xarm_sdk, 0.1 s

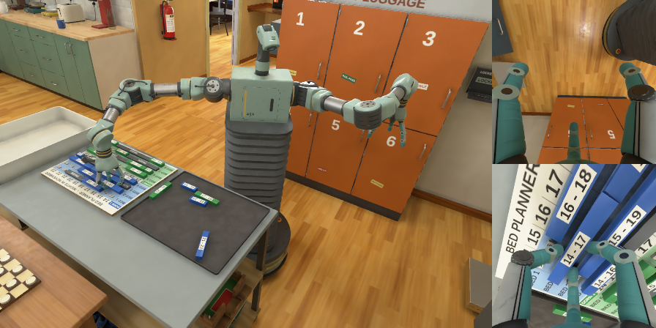R 332 -645 39, 0 -1 -100, -85 52 0, 43, tips 0 -27 146, 28 14 147, -27 13 147. L 182 580 256, 0 0 -100, 0 -100 0, 142, tips 0 82 147, 71 -41 147, -71 -41 147. Base. Camera 1407 -108 904, -83 4 -56, 1 100 6
right.set_servo_cartesian([332.3, -645.1, 39.2, -179.9, -0.7, -121.3])
right.set_gripper_position(259)
right.move_thumb(0.0, -27.5, 146.4)
right.move_index(28.4, 13.9, 146.9)
right.move_middle(-26.5, 13.5, 146.7)
left.set_servo_cartesian([182.4, 580.4, 256.4, 180.0, 0.1, 0.0])
left.set_gripper_position(850)
left.move_thumb(0.0, 82.0, 146.6)
left.move_index(71.1, -41.0, 146.5)
left.move_middle(-71.1, -41.0, 146.5)
base.move(0.0, 0.0, 0.0)

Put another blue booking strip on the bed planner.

right.set_servo_cartesian([331.4, -645.1, 51.6, -179.8, -0.7, -121.4])
right.set_gripper_position(238)
right.move_thumb(0.0, -27.3, 146.4)
right.move_index(25.5, 15.9, 146.9)
right.move_middle(-22.3, 13.2, 146.2)
left.set_servo_cartesian([182.1, 580.4, 256.5, 179.9, 0.1, 0.0])
base.move(0.0, 0.2, 0.0)
